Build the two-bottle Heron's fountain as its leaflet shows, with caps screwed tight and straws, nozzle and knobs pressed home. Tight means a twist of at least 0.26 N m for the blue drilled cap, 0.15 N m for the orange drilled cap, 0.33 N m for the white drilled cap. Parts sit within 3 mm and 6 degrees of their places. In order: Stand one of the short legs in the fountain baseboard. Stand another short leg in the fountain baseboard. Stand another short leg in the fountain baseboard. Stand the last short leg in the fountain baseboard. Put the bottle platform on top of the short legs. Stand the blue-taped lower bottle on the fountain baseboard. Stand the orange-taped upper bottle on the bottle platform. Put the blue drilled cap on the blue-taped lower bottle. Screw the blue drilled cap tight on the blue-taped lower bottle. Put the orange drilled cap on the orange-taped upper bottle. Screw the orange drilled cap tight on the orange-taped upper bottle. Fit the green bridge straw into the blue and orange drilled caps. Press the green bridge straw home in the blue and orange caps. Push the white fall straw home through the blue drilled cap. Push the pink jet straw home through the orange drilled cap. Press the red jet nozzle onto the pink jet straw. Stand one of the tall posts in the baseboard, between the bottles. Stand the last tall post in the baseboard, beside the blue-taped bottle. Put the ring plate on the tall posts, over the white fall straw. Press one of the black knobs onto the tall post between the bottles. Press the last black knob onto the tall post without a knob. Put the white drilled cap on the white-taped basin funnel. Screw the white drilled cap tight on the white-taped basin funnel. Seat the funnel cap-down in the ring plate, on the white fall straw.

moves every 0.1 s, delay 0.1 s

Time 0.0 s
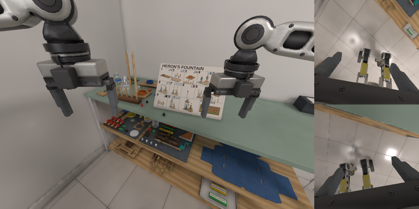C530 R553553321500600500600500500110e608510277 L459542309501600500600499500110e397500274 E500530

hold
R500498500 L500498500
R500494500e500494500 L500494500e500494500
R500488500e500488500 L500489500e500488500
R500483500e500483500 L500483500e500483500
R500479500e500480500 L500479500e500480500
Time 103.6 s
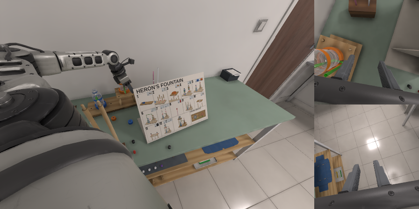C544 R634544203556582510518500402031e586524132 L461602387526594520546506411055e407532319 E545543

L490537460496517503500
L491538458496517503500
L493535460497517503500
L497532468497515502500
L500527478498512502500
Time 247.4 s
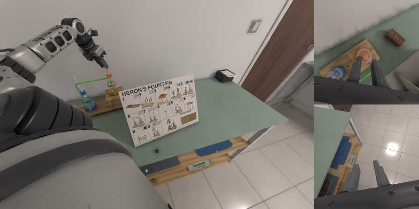C544 R628549242541582541571500429031e607534154 L426569402516592536591500459022e403536314 E545543

L509481463e490513483
L511488464
L511493471
L507497483
hold
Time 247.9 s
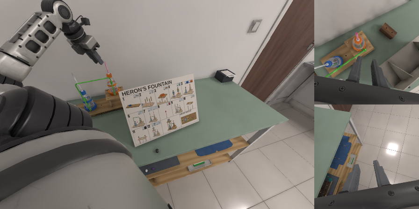C544 R628549242541582541571500429031e607534154 L430558385516592537591501459022e399541306 E545543

hold
hold
hold
hold
B500500503
B500500511
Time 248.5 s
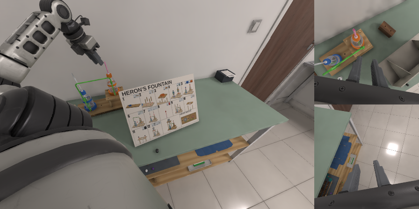C544 R628549243541582541571500429031e607534154 L430558384516592536591500459022e398541305 E545543

B500500523
L499501500 B500500535
R499500501 L498501500 B500500547
B500500556
R500500501 L499500499 B500500564
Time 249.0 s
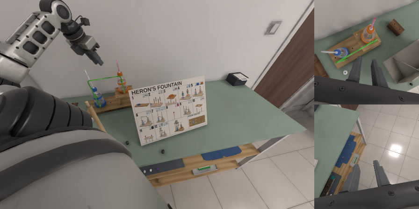C544 R628549243540582541571500429031e607534154 L430558384516592536591500459022e398541305 E545543

B500500569
B500500574
B500500576
L499500500 B500500576
B500500573
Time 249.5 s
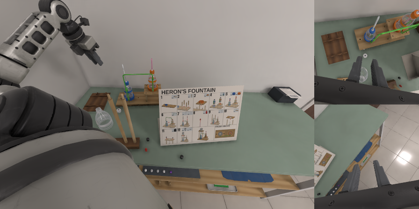C544 R628549243540582541571500429031e607534155 L430558384516592536591500459022e398541305 E545543

B500500569
B500500563
L501500500 B500500555
B500500546
L501500501 B500500535
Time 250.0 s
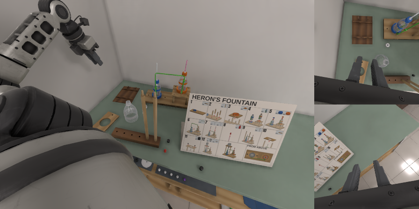C544 R628549243541582541571500429031e607534155 L430558384516592536591500459022e398541305 E545543

L501500501 B500500523
R500500499 B500500511
L502500500
hold
hold
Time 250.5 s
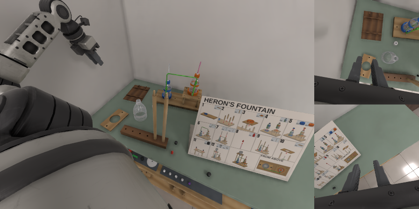C544 R628549243541582541571500429031e607534154 L430558384516592536591500459022e398541305 E545543

hold
L515503500500502499514
L532506500501504498500
L542513496501505498500
L545520491501506498500
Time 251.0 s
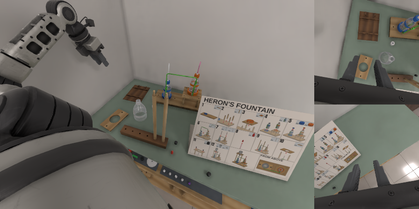C544 R628549243541582541571500429031e607534154 L437559384518591536590499456036e399540306 E545543

L542527484502506498500
L538532480502505498500e497506493
L533535475501505497500e496508490
L528536473501506497500e494507486
L524538470502506498500e494507484
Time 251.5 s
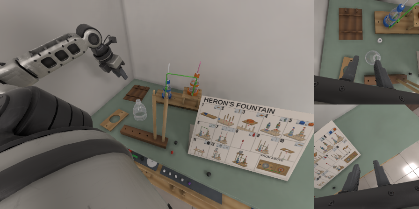C544 R628549243541582541571500429031e607534154 L459574375525590536585498447036e398542304 E545543

L521538468502505497500
L519538466502505497500
L517538465502505498500
L517537465502505498500e495503487
L516536464502505498500e497505489
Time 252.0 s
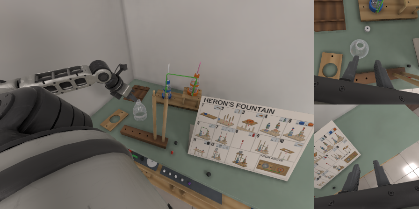C544 R628549243541582541571500429031e607534154 L471596357532587537579497439036e395544295 E545543

L516535464502505498500e498497497
L517533463502505498500e500489508
L516528467502505498500e503489515
L514522473502504498500e505495516
L512519477502503499500e512486532
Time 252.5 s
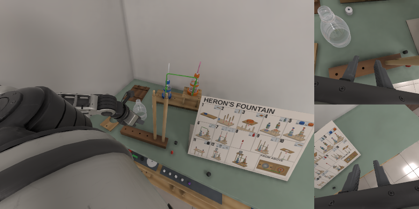C544 R628549243541582541571500429031e607534154 L480614338539584538573497432036e395542296 E545543

L513518476502503499500e525476553
L517519472501504498500e540481564
L522518471502504498500
L527517470503504498500e562515557
L533515468503504497500e566531544
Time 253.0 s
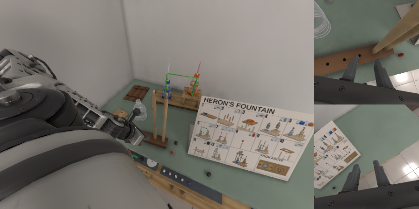C544 R628549243541582541571500429031e607534154 L488624323543582538568498427036e412535323 E545543

L539512466502505497500e562542527
L543508469503505497500e551545513
L539507479503505498500e535539502
L531507490503504498500e523526499
L518505497e513513499
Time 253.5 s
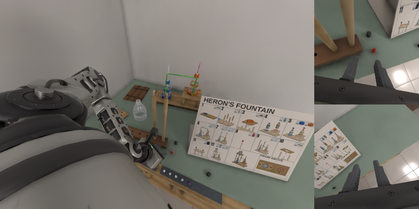C544 R628549243541582541571500429031e607534154 L509631308551577539561499421036e441556337 E545543

L507501499500501500500
hold
hold
L505511504
L511520508500501500500
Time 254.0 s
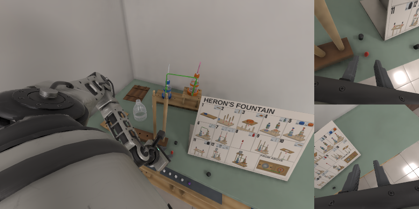C544 R628549243541582541571500429031e607534154 L514632307552576539560500420036e445559336 E545543

L512521510
L510516508
L505509504
L502503501
hold
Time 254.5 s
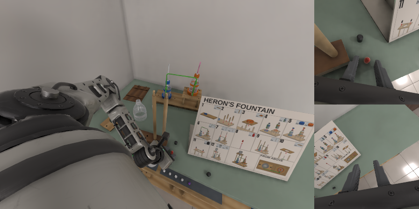C544 R628549243541582541571500429031e607534154 L519641311552576538559500419036e449562336 E545543

hold
L500499500500500500464
hold
hold
hold
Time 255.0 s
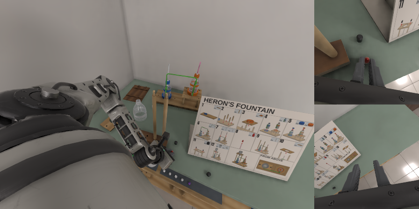C544 R628549243541582541571500429031e607534154 L519641311552576538559500419011e449562336 E545543

L499499500
L495492500500499500500
L489483501501498499500e489491502
L474481503503495496500e476489498
L459482506505493495500
L452482510507492495500e451485486
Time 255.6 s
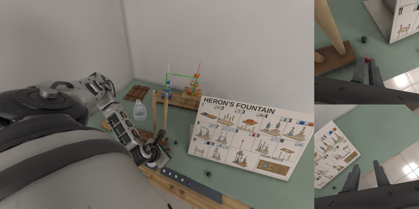C544 R628549243540582541571500429031e607534154 L513634311552574542562500422011e443559336 E545543

L451482516508492496500
L454482526507493498500
L460483535504493500500
L468483542501494502500
L476482546497494503500
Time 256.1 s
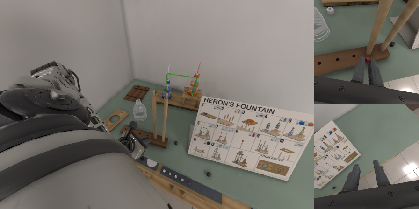C544 R628549243541582541571500429031e607534154 L488625323549566557572505431011e418543328 E545543

L485479547495494503500
L494476546494494502500
L502472545494495501500
L508469544495495501500
L514467541496494501500
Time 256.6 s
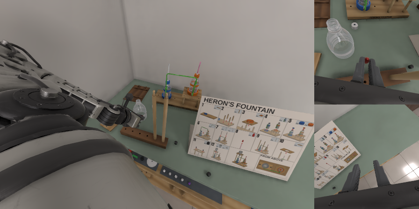C544 R628549243541582541571500429031e607534154 L481612348540573555579503439011e405525315 E545543

L518467539497494500500
L522468536498494500500
L524469534499494500500
L523472529499495500500
L519477523499496500500
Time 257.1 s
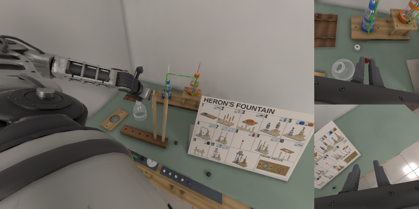C544 R628549243541582541571500429031e607534154 L492594369534576556585500448011e408527320 E545543

L511487512500497500500
L503496504
hold
hold
hold
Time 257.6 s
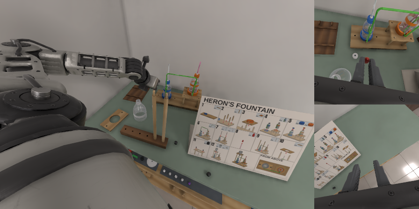C544 R628549243541582541571500429031e607534154 L497587376531576557588500452011e412530324 E545543

hold
hold
L501501500
hold
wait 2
L508491508500498500500
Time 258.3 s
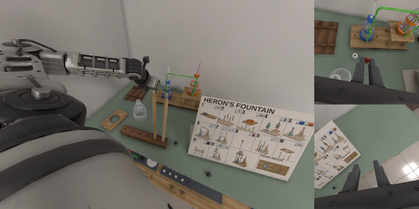C544 R628549243541582541571500429031e607534154 L497588376531576557588500452011e412531324 E545543

L518481518500496500500
L526473524500495501500
L530469526500494500500
L534468524500493500500e541508525
L538469522501493500500
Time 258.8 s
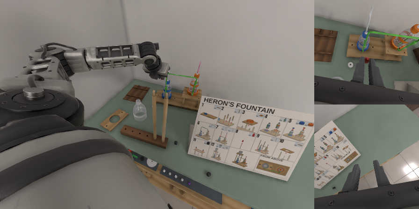C544 R628549243541582541571500429031e607534154 L509575386526577559591500460011e423536333 E545543

L541470519501492500500
L543473515501492500500
L546477513501493500500
L548481513501492500500
L549486514501492500500e562490504
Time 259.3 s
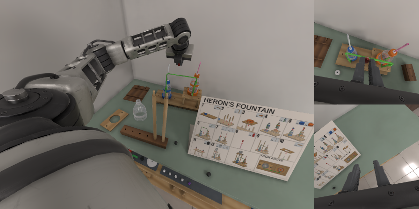C544 R628549243541582541571500429031e607534154 L533561396517576562596500473011e452537344 E545543

L549491514501492500500
L548493516501491499500
L544497516501492499500
L533502512501494500500
L520505508501496500500
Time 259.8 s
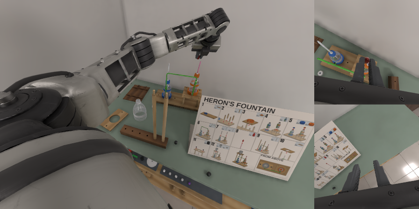C544 R628549243541582541571500429031e607534155 L558557403507577564599500489011e487531341 E545543

L509505505
hold
hold
hold
L500504501
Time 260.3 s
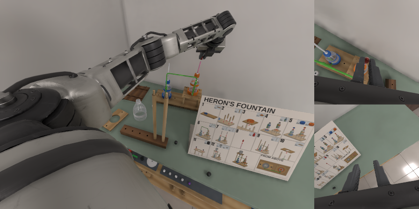C544 R628549243541582541571500429031e607534155 L562558405506576565600500491011e496531337 E545543

L500507501499500500500
L500507501
L500506500
L500506500
L499505500
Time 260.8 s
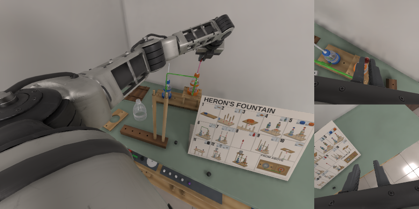C544 R628549243541582541571500429031e607534155 L562561405506576564600500491011e496532337 E545543

L499506501
hold
hold
hold
L500501500
L500497500
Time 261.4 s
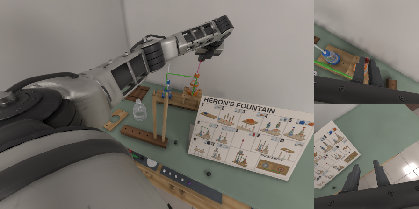C544 R628549243541582541571500429031e607534155 L562561406506576565600500491011e495532338 E545543

L500495501
L500493500
hold
L500498500
hold
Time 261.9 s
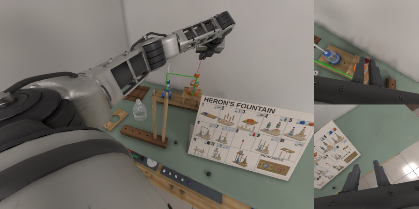C544 R628549243541582541571500429031e607534155 L562559405506577564600500491011e496531337 E545543

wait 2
L500502499
L500505499
L499506500
L500506500
L500505500
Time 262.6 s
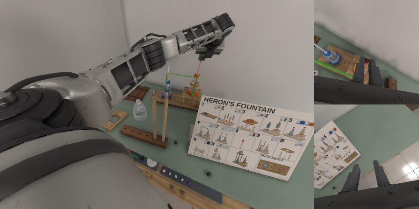C544 R628549243541582541571500429031e607534155 L561560405506577564600500491011e496532337 E545543

L500505500
L500505500
L500505500499499500500
hold
hold
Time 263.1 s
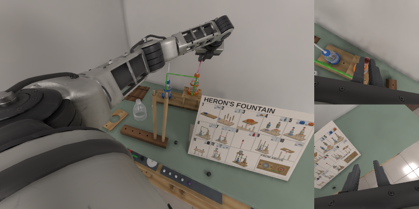C544 R628549243541582541571500429031e607534155 L562561405506576565600500491011e495532338 E545543

L500501500
L500497500
L501494501
L501493500
L500495500
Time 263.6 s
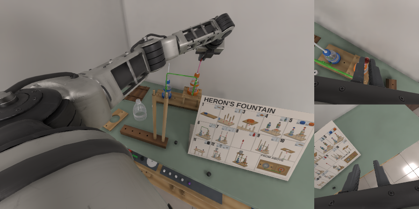C544 R628549243541582541571500429031e607534154 L562560405505577564600500492011e496531337 E545543

hold
hold
hold
L500503500500501500500
L500505501
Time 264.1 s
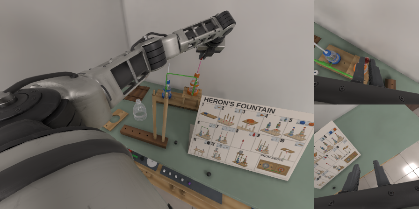C544 R628549243541582541571500429031e607534155 L562559405506577564600500492011e496531337 E545543

L499506501
L500506500
L500506500
L500505500
hold
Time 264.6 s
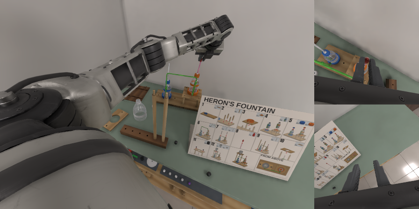C544 R628549243541582541571500429031e607534155 L562561406506576564600500491011e496532338 E545543

L500505500
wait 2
L500501500
L500497500e501494500
L500495500
L500493500
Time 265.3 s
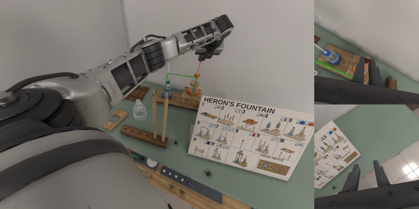C544 R628549243541582541571500429031e607534154 L561561405506577564600500491011e495532337 E545543

L500496500
L501498500
hold
hold
hold
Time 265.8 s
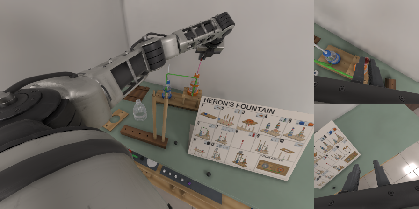C544 R628549243541582541571500429031e607534154 L562559405506577564600500491011e496531337 E545543

L499501499
L499502498
L500503499
L500503500
L500504500
L500505500
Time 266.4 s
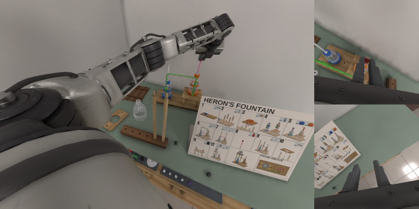C544 R628549243541582541571500429031e607534154 L561560405506577564600500491011e495532338 E545543

L500506500
L500505500
L500505500
hold
hold
L500501500
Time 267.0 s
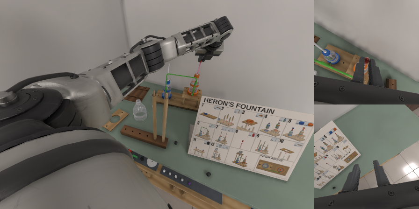C544 R628549243541582541571500429031e607534154 L562562405506576565600499491011e495533338 E545543

L500497500
L500494501
L500493500
L500495499
L500498500
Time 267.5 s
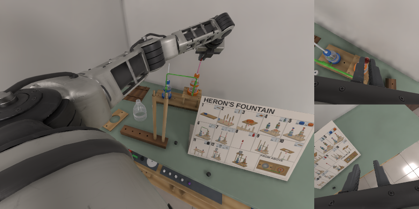C544 R628549243541582541571500429031e607534154 L561560405506577564600500491011e495532338 E545543

hold
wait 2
L500501500
L500503501
L500504501
L500503500
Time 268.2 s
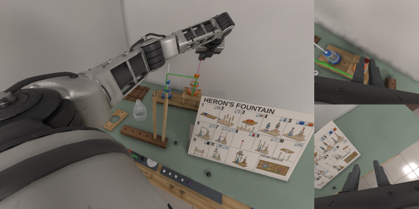C544 R628549243541582541571500429031e607534154 L561560405506577564600500491011e495532338 E545543

L500504500
L499505500
L500506500
L500505500
hold
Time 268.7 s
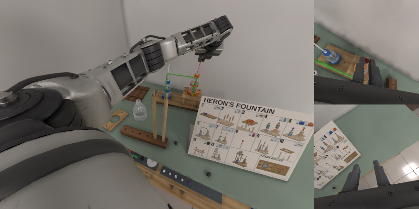C544 R628549243541582541571500429031e607534154 L561562405506576564600499491011e495533338 E545543

hold
L500501501
L499497501
L500495500
L500493500
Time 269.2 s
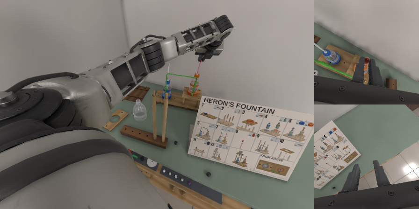C544 R628549243541582541571500429031e607534154 L561561405506577564600500491011e495532338 E545543

hold
L500498500
hold
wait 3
L501501500
L502502500
